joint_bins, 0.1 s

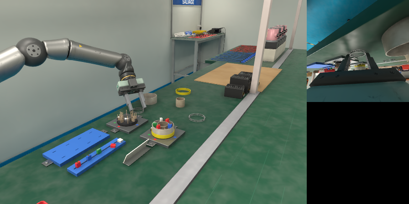R joints 10 63 -15 47 -31 82 -71, 641 -332 19, -35 -61 -71, 87 -50 0, 48. Torso joints 331. Base. Camera -23 -879 386, 76 53 -37, 57 -82 -1

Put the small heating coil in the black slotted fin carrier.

128 128 128 128 128 128 128 105 128 128 128 128
